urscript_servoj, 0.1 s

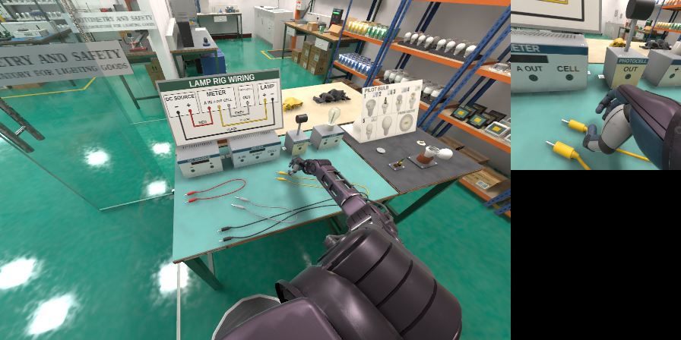R joints 1 48 7 69 60 -35 33, 483 -501 835, 41 38 -83, 68 -74 0, 12, tips 14 22 90, 14 57 92, 5 37 62, -9 34 56, -18 33 50. Torso joints 720. Base. Camera 115 -49 1441, 56 -39 -74, -57 -82 0
servoj([0.0258, 0.8423, 0.1174, 1.2114, 1.0455, -0.6105, 0.5681])
rq_move(217)
set_thumb([0.014, 0.022, 0.090])
set_index([0.014, 0.057, 0.092])
set_middle([0.005, 0.037, 0.062])
set_ring([-0.009, 0.034, 0.056])
set_little([-0.018, 0.033, 0.050])
set_torso([0.720])
set_base([0.000, 0.000, 0.0000])

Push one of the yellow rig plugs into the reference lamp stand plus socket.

servoj([0.1180, 0.7880, 0.0567, 1.0997, 1.0688, -0.5687, 0.4816])
rq_move(216)
